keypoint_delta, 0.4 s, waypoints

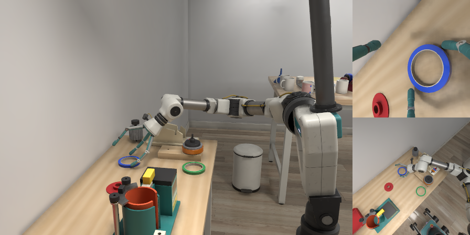R -232 549 1219, -73 67 -15, 66 74 14, 125, tips 0 -69 200, 59 35 199, -60 34 199. Base. Camera 596, 0 30 95, 100 2 0

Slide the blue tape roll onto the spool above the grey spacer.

R493516498503503502497497501t500502500i499499500m501500500 B500500500
